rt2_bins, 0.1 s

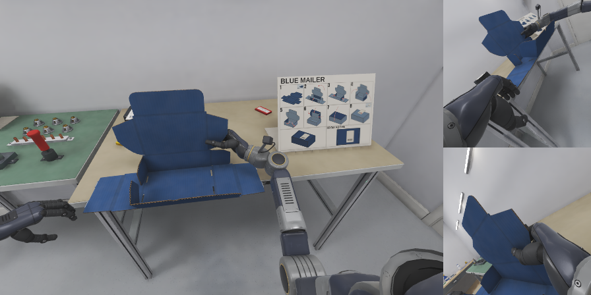R 620 -108 977, 12 99 -6, 96 -10 27, 0, tips 18 48 122, 21 61 125, 5 56 125, -12 52 121, -27 57 109. L 493 349 856, 22 -36 -91, -53 74 -42, 50, tips 15 -14 124, 21 -79 126, 4 -79 125, -13 -80 122, -27 -82 109. Base. Camera 115 -21 1361, 76 -20 -62, -26 -97 0

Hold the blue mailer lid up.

0 128 128 128 128 128 128 255 128 128 128 128 128 128 128 128 128 128 128 128 128 128 128 123 138 118 124 123 112 122 128 128 128 128 128 128 128 128 128 128 128 128 128 128 128 128 128 128
